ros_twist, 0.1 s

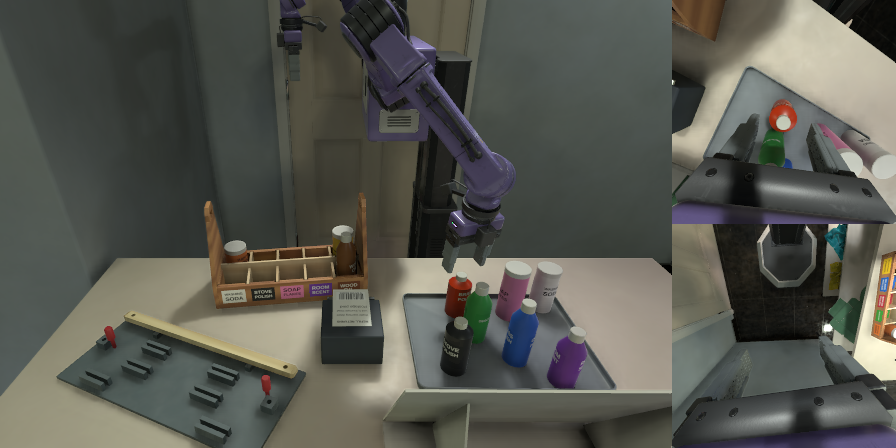R 345 -48 421, 0 0 -100, -13 99 0, 94. L -54 564 142, 5 -14 -99, -95 -33 0, 67. Base. Camera 206 1292 640, 1 -87 -49, -100 -1 -1

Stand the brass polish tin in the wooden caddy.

right_twist: {linear: {x: 0.000, y: 0.000, z: 0.000}, angular: {x: 0.00, y: 0.00, z: 0.00}}
right_gripper: {position: 0.094}
left_twist: {linear: {x: -0.003, y: 0.003, z: -0.087}, angular: {x: 0.00, y: 0.00, z: 0.00}}
left_gripper: {position: 0.067}
cmd_vel: {linear: {x: 0.000, y: 0.000}, angular: {z: 0.00}}
